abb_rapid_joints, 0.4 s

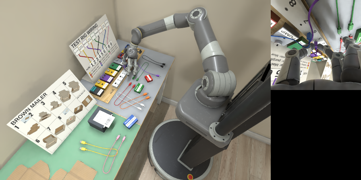R joints 49 73 57 85 -51 56 -170, 687 -21 867, 8 47 -88, -95 31 8, 5, tips 0 -15 175, 30 94 177, 0 14 177, -30 95 176. Torso joints 812. Base. Camera 64 595 1777, 37 -44 -82, -76 -65 0
MoveAbsJ [49.0,73.0,57.1,84.7,-50.6,56.4,-170.0], vmax, fine, tool0;
g_MoveTo 5.2;
Set_thumb [0.0,-15.0,175.2];
Set_index [30.3,94.5,176.7];
Set_middle [0.0,13.5,177.3];
Set_ring [-30.3,94.7,175.9];
Set_torso [812.3];
Set_base [0.0,0.0,0.0];

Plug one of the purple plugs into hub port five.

MoveAbsJ [49.0,73.2,56.9,84.7,-50.7,56.2,-169.9], vmax, fine, tool0;
g_MoveTo 0.0;
Set_thumb [0.0,6.0,165.2];
Set_index [30.3,94.4,176.8];
Set_middle [0.0,-20.5,158.3];
Set_ring [-30.3,95.4,176.0];
Set_base [0.2,0.0,0.0];
